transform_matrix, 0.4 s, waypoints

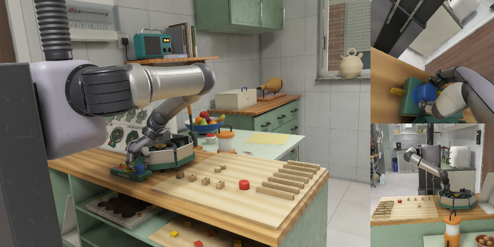R 329 99 42, -3 -1 -100, -88 48 2, 21, tips 12 22 104, 22 57 104, 5 56 104, -8 36 47. Base. Camera -286 -678 390, 74 65 -20, 65 -76 -8
matrix: -0.481 -0.876 -0.033 0.329 -0.876 0.482 -0.014 0.099 0.028 0.022 -0.999 0.042; gripper: 0.021; thumb: 0.012 0.022 0.104; index: 0.022 0.057 0.104; middle: 0.005 0.056 0.104; ring: -0.008 0.036 0.047
base: 0.000 0.000 0.000

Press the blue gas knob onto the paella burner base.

matrix: -0.480 -0.877 -0.030 0.329 -0.877 0.481 -0.016 0.098 0.029 0.019 -0.999 0.045; gripper: 0.007; thumb: 0.017 0.056 0.088; index: 0.017 0.039 0.098; middle: 0.005 0.041 0.098; ring: -0.008 0.035 0.047
